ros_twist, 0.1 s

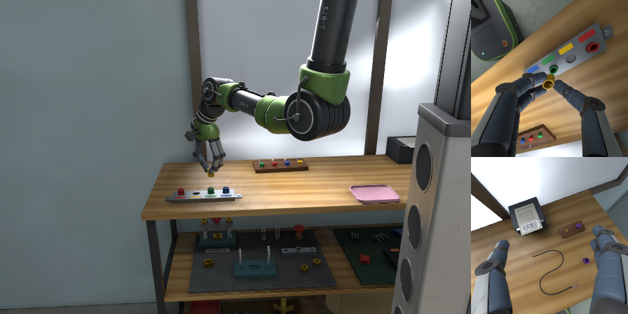R 606 -174 203, 71 -6 -71, -9 -100 0, 126, tips 0 -75 146, 12 74 147, -12 74 147. L 366 559 98, -7 -9 -99, 43 90 -11, 9, tips 0 14 145, 12 -12 147, -12 -11 146. Base. Camera -615 285 494, 92 18 -34, 18 -98 -3

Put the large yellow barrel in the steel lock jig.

right_twist: {linear: {x: 0.000, y: 0.000, z: 0.000}, angular: {x: 0.00, y: 0.00, z: 0.00}}
right_gripper: {position: 0.126}
right_thumb: {thumb_x: 0.000, thumb_y: 0.000, thumb_z: 0.000}
right_index: {index_x: 0.000, index_y: 0.000, index_z: 0.000}
right_middle: {middle_x: 0.000, middle_y: 0.000, middle_z: 0.000}
left_twist: {linear: {x: -0.017, y: 0.112, z: -0.122}, angular: {x: 0.00, y: 0.00, z: 0.00}}
left_gripper: {position: 0.000}
left_thumb: {thumb_x: 0.000, thumb_y: 0.000, thumb_z: 0.000}
left_index: {index_x: 0.000, index_y: 0.000, index_z: 0.000}
left_middle: {middle_x: 0.000, middle_y: 0.000, middle_z: 0.000}
cmd_vel: {linear: {x: 0.000, y: 0.000}, angular: {z: 0.00}}
